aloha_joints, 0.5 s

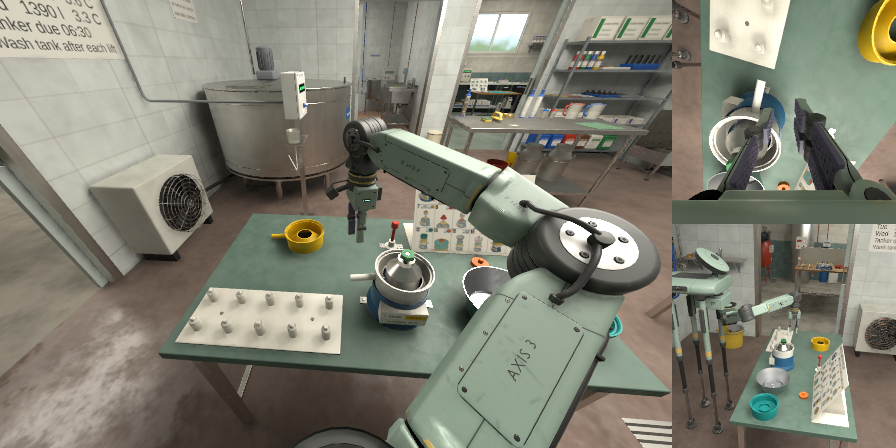R joints 55 113 -79 95 -66 98 -61, 721 -24 220, 0 0 -100, 96 26 0, 27. Torso joints 607. Base. Camera 244 5 587, 81 5 -58, 6 -100 0
[0.956, 1.964, -1.384, 1.665, -1.156, 1.705, -1.061, 0.22, 0.607, 0.000, 0.000, 0.000]

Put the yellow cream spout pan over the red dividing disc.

[0.617, 1.901, -1.541, 1.404, -1.248, 1.652, -1.031, 0.22, 0.607, 0.000, 0.000, 0.000]
